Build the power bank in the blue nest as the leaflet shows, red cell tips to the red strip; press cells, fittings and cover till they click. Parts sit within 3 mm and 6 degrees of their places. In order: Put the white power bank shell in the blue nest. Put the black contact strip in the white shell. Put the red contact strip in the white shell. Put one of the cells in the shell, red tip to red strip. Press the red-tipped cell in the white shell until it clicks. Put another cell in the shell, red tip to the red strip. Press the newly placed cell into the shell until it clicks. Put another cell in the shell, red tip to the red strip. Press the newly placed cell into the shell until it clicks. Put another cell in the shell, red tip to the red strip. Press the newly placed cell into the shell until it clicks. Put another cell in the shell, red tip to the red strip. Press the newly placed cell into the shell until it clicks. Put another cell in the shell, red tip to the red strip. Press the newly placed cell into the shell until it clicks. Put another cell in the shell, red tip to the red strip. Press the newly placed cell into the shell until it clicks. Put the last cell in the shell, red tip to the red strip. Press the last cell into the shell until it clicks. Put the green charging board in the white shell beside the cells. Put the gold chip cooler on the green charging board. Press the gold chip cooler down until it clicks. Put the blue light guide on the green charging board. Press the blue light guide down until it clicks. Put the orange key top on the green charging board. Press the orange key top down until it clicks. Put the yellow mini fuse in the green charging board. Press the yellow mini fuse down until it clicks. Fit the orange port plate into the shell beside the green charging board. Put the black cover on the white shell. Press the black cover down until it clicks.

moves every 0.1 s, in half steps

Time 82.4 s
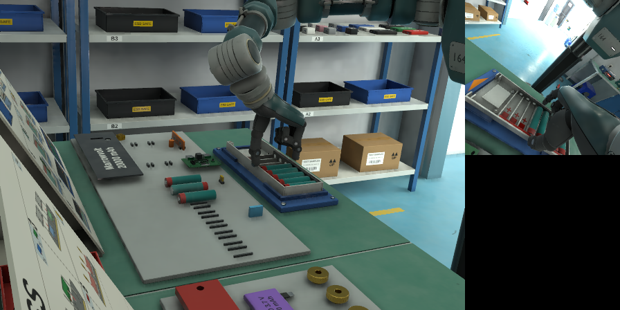C520 R529589499503600502589496545050t516502624i515591625m506544565r490541557l478540552e527525558

Rt499498500m500499507
Rt500501500m500500506
R498496496498502504500t500502500r500500502l500500502
R490492493496504508500r500500502
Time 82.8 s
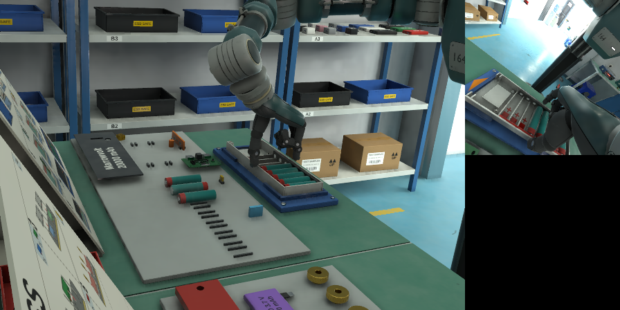C520 R528589499502600502590497544052t515501624i515592625m506543573r490540562l479539557e527525558

R469494486r500500502l500500502
R455498479r500500502
R461504478r500500502l501500502
R475508485
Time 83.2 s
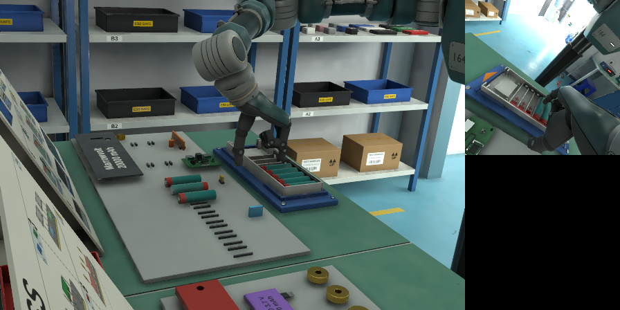C520 R520589495500600501590500543051t515502624i515592625m506544574r490540565l478539559e527525554

R492514494r500500501
R500520498
R502522498e501504490
R502530498e501510490
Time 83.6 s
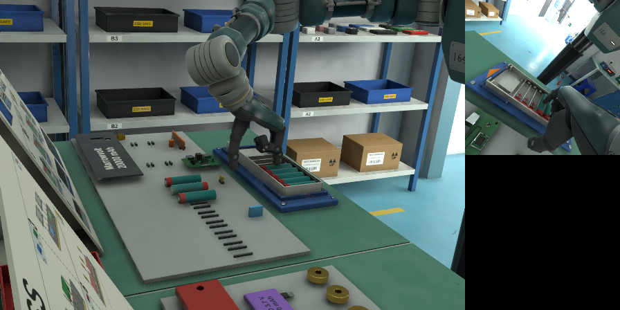C520 R519591495501600501590499543051t515502624i515592625m506544574r490540566l479539560e527526551

R504534498
R504534500i500498501
R506534500
Ri500497501
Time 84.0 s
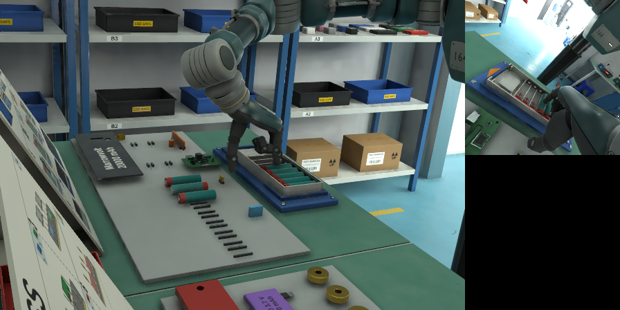C520 R518591495504600502590496543052t515502624i515594625m506544574r490540566l479539560e527527550

hold
R506532500497502510500
R506530500i501496501
R506520500
R506508500
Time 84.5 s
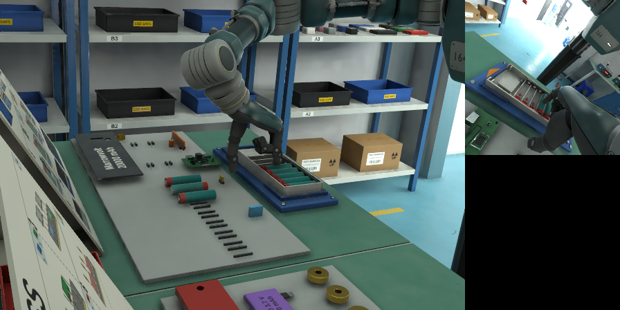C520 R519591494504600502590496543052t515502624i515593625m506544574r490540566l479539560e527527549

R506496500i500496502
R504484500496502508500i500496501
R500470496496512506500
R496464492498528504500i500500499
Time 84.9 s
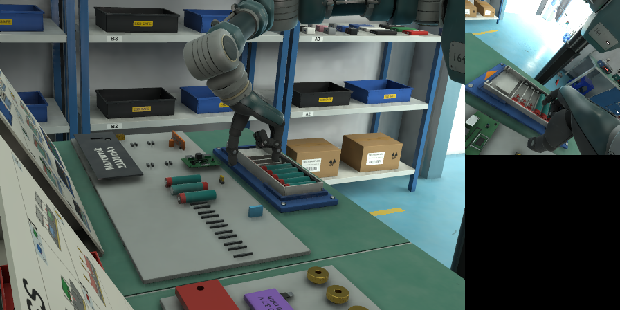C520 R518587494501600500593499538050t515502624i516589626m506544574r490540566l479539560e527525552

R489476483500554504500i500503499e499490518
R481492477500576502500e499498524
R476498471498588502500e500506534
R476500471498592502500e501510542
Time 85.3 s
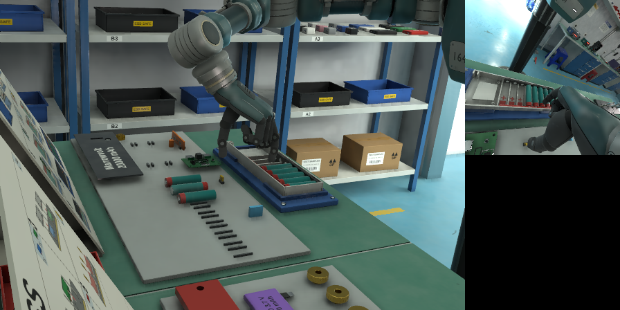C520 R514585489499600501599501485051t515502624i515592625m506544574r490540566l479539560e527524557

R478500471498592500500e501504546
R476500471498592500500e503502550
R476498471498590502500e503500548
R476500471498590502500e505492550
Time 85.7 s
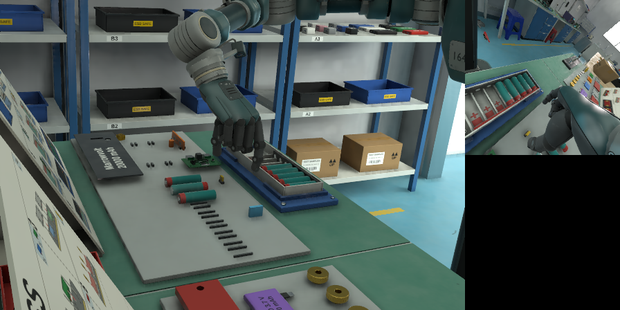C520 R509585483500600501569501428051t515502624i515592625m506544574r490540566l479539560e527524567

R476500471498592502500
R476500471498592502500
R476498471498590502500e504468526
R478498471496588502500
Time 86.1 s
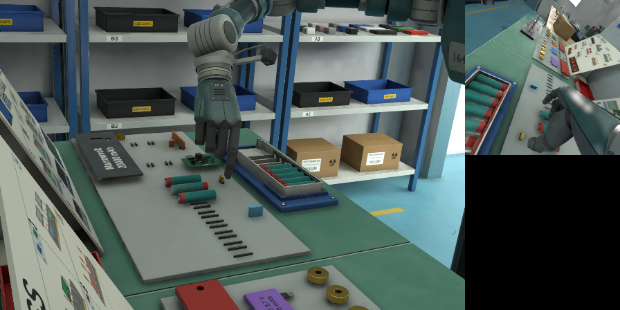C520 R503585478500600500511500401051t515502624i515592625m506544574r490540566l479539560e528520574

R480496473496578502500e499434490
R485498477498568500500
R487498481498562500500
R489500481500560500500e498478472
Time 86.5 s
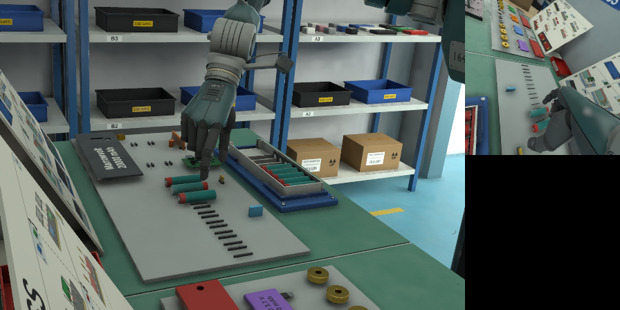C520 R499585473500600499463499407051t515502624i515592625m506544574r490540566l479539560e528507570

R487500479500562500500e497512480
R485500479500566500500e495536478
R482500475500574502500e493534458
R480500473498580502500e494522440
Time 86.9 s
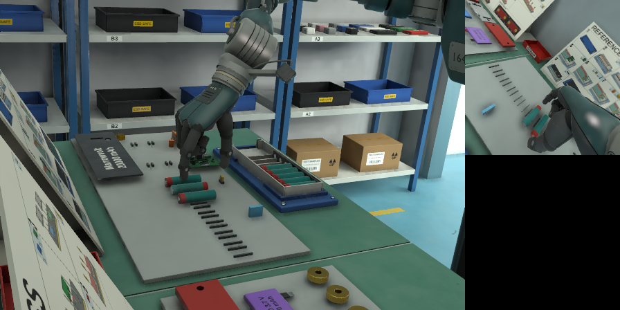C520 R495585469500600499423499436051t515502624i515592625m506544574r490540566l479539560e527511565

R485514477498566502500e498516440
R491528485500546500500
R496524494500524500500
R500512498
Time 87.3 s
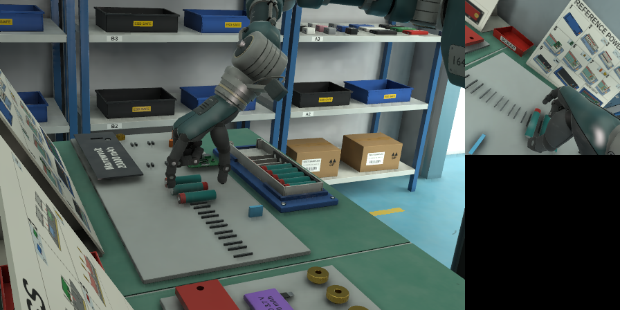C520 R493589466499600498408499461051t515502624i515592625m506544574r490540566l479539560e526515555

R504508502
R504504500
hold
hold
R504512498502500500500
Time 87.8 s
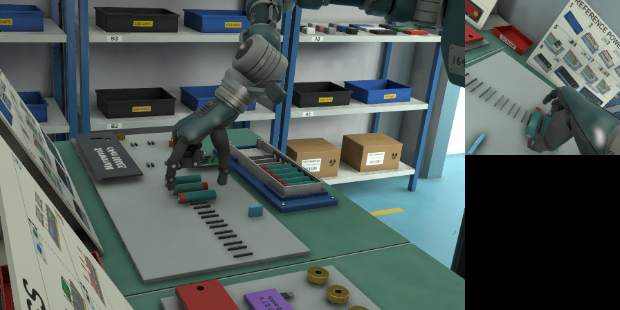C520 R493590466499600498408499460051t515502624i515592625m506544574r490540566l479539560e526515555

R504524498t500503500i500496500e499512488
R504526498t500508500i500491500e499512490
R504516498t500512500i500489500e500506492
Rt500505500i500495500
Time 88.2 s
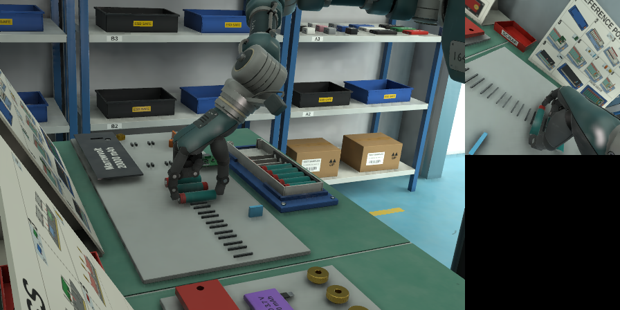C520 R493595466499600499408499460042t515508624i515585625m506544574r490540566l479539560e526517553

R502500498t500509500i500490500m500500498r500500498l500500498
Rt501516499i501483499m500500497r500500497
Rt501517499m500500497l501500497
R504500500t501519498i501482498m500500497r500500497
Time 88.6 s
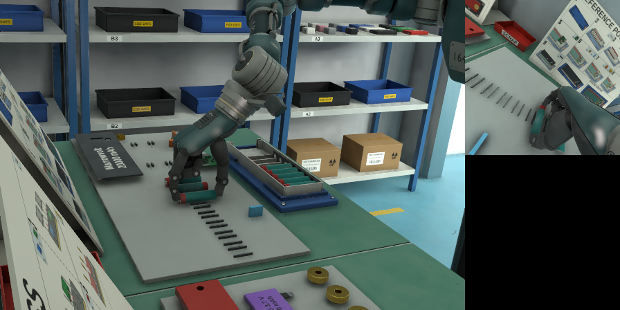C520 R493595466499600499408499460040t515508624i515583625m506544571r490540563l479539557e526517553

R504492500m500500497r500500497l501501497
R504480500m500500497
R504462502i502482498m500500497r500500497l500500498
R508454508m500500497l500500498
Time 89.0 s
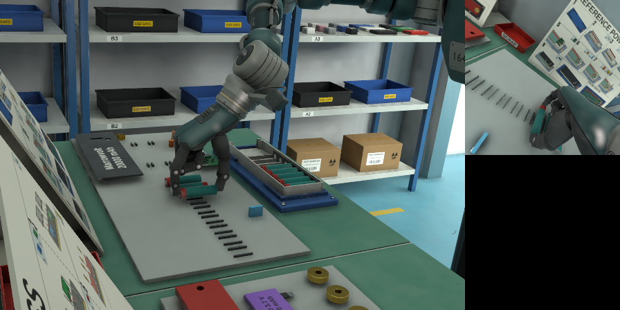C520 R494591466500600499408499460040t515509624i515583625m506544567r490540560l479540554e526515554

R530458532m500500497r500501497l500500498
R556470559e502474564
R571484578500498500500m500501498r500501498l500501498e505482580
R575494584e509488582
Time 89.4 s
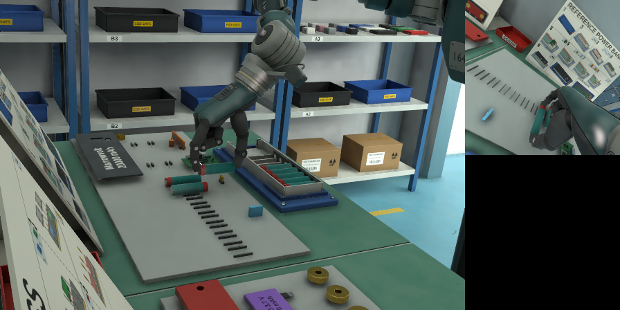C520 R503585476499600499408498460040t515509624i515583625m506544564r490541557l479540552e527510566

R575500584e513496577
R575500582502498500500r500502499l500501499e515498581
R573500580e519504577
R571500576500498500500e522504573
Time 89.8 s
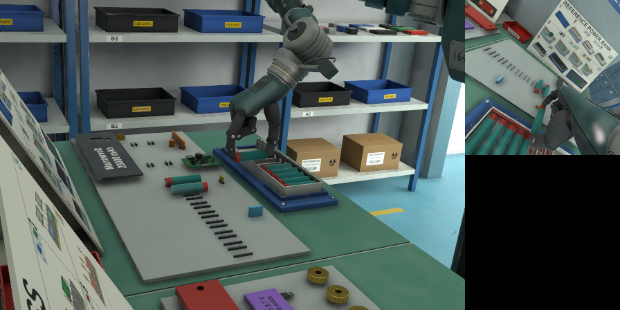C520 R516585492499600499409498459040t515509624i515583625m506545563r490542556l478541551e530510582

R558506563e520504563
R541508544
R523514523502498498500
R510514507
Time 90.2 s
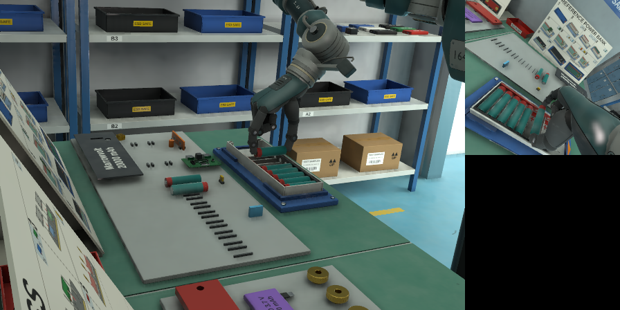C520 R526587504499600498409498458040t515509624i515583625m506545563r490543556l478542551e533511592

hold
hold
hold
R504504498498498504500
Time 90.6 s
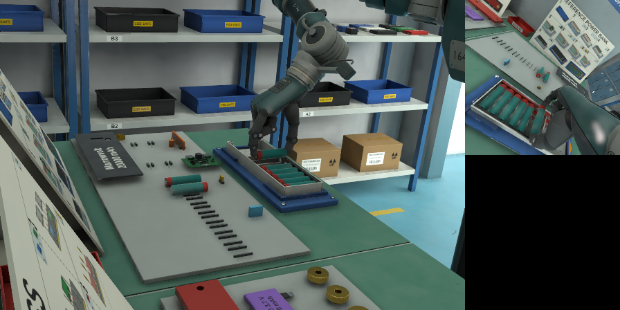C520 R527588504499600499409499458040t515509624i515583625m506545563r490543556l478542551e533512592

R506508498498498506500
R506510500498498504500
R504508498t501514499i501486499
Rt500505500i500495500
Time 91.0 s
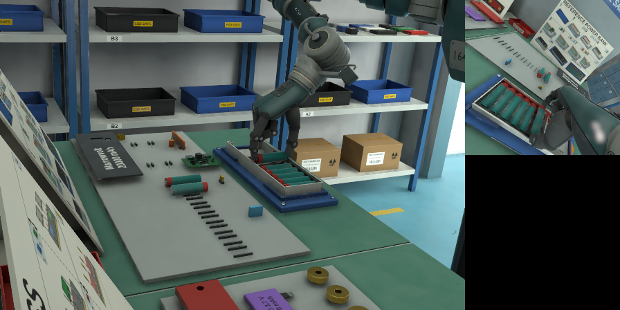C520 R527589504497600497410496457041t515509624i515583625m506545563r490543556l478542551e533514592

Rt500499500i500501500
Rt500499500i500501500
Rt500498500i500501500
Rt500498500i500502500
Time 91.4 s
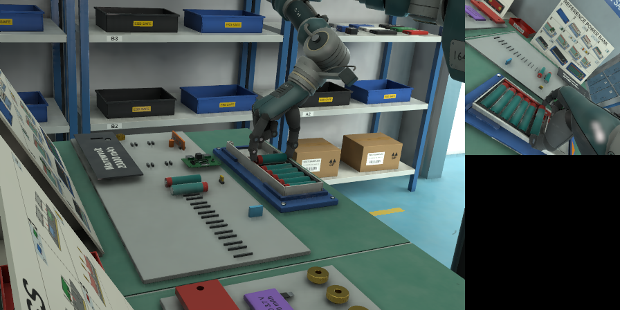C520 R527590504497600497410496456044t514507624i515586625m506545563r490543556l478542551e533514591

Rt500494500i500506500m500500502r500499501l500499501
Rt501493500i500506500m500499505r500497503
Rt501493500m500498507r500498506l500499504
Rt501497500m500499507r500499504
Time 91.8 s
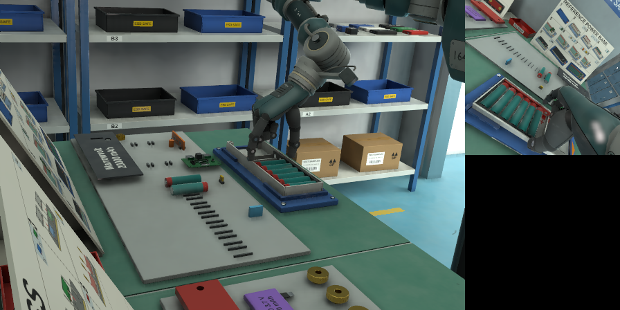C520 R527590504497600497410496456052t515501624i515591625m506544567r490541558l478541552e533514591

Rt500501500m500500505r500500503l501499506
R496496496502502498500t500503500m500501503r500500502
R488492493502504496500l501499504
R467494484t500501500m500500501r500500502
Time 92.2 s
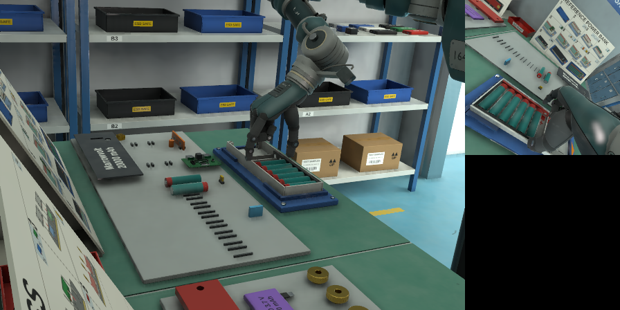C520 R526589504498600498410497457051t515501624i515592625m506544573r490540562l479539558e532513591

R453498477r500500502
R457504481r500500502e495494484
R475508487r500500502
R492514494500500500500
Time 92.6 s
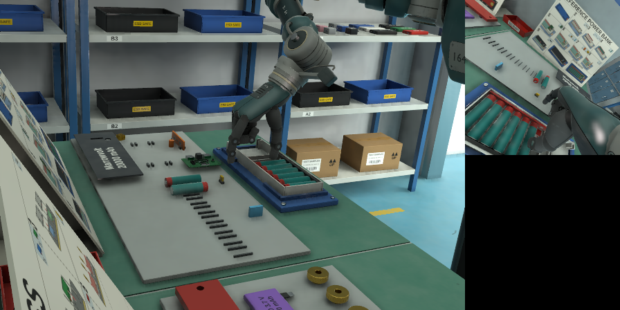C520 R518590500499600498409498458051t515502624i515592625m506543574r490540565l479539559e531512588

R498518498
R502524500
R504530502
R504534504
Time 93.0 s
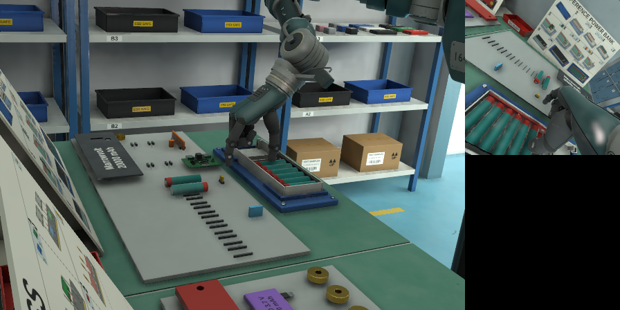C520 R517591499500600498409499458053t513500624i515592625m506543574r490540566l479539559e531513587

R504536504t502503501
Rt503504501
Rt504505501
R506534508
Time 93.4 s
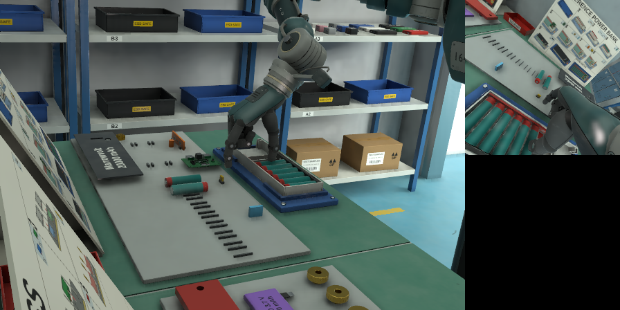C520 R516591498502600499409501458054t512499624i515592625m506543574r490540566l479539559e531513586

Rt505506502
R506532508t506507502
R506522508
R506510508t506508501
R506496506t506507501
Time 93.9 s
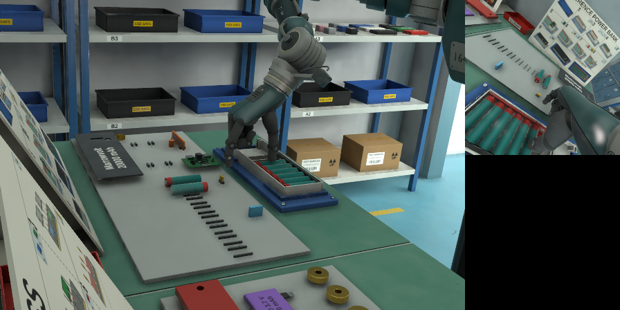C520 R517591499502600499409502458052t515501625i515592625m506543574r490540566l479539559e531513587

R504484500
R498472492e502486500
R485466483498502504500t498498500
R462476462500502502500t496496499
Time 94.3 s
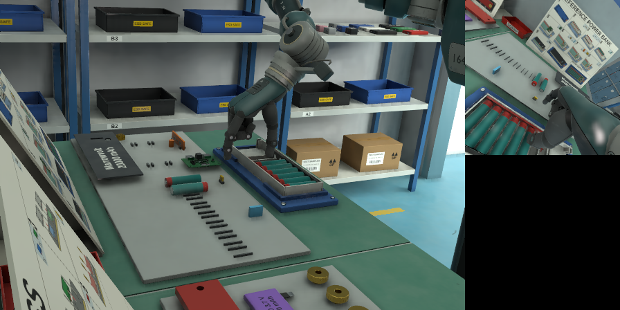C520 R515586498500600498409499458047t519506625i515592625m506543574r490540566l479539559e531510587

R438490442500502502500
R428498428500502500500e482496429
R425498426500504500500e483496425
R428498430t500499500e488502429
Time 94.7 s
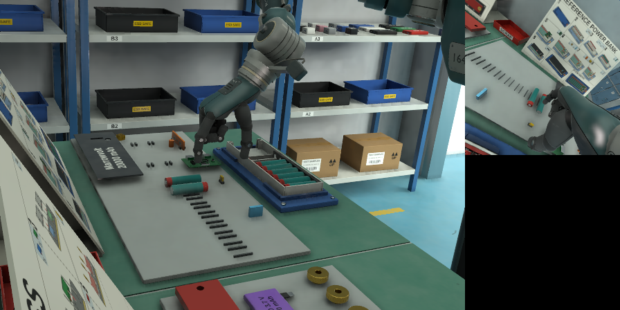C520 R501585484500600499408500460050t515502624i515592625m506543574r490540566l479539559e528509573

R434504438500504502500
R453514455
R472524472
R489524491
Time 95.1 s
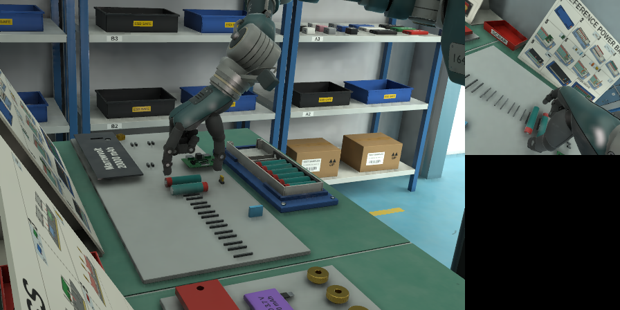C520 R491587475500600499408500462051t515502624i515592625m506543574r490540566l479539559e526512562

R498516496
hold
R504502500
hold
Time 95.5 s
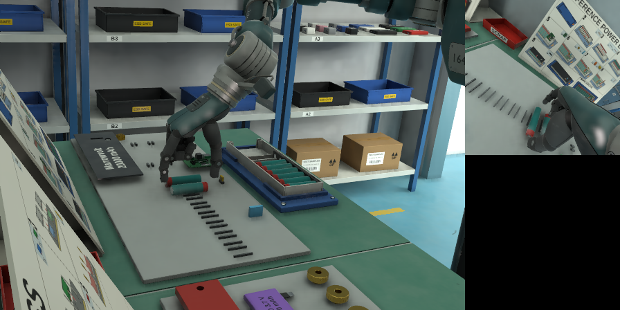C520 R489590474499600499408499462051t515502624i515592625m506543574r490540566l479539559e526514561

hold
R504512498500498500500
R504524498498494500500t500503500i500497500
R504526498t500508500i500492500
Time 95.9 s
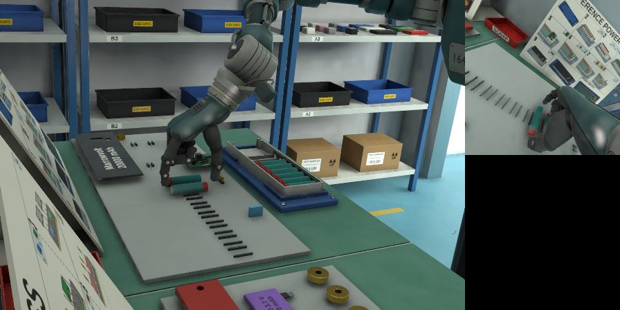C520 R490593474499600498408499460050t515502624i515591625m506543574r490540566l479539559e526515561

R502516500500498500500t500512500i500488500
R504508498t500503500i500497500
Rt500508500i500493500m500500498r500500498l500500498
R502502500t501515499i501486499m500500497r500500497
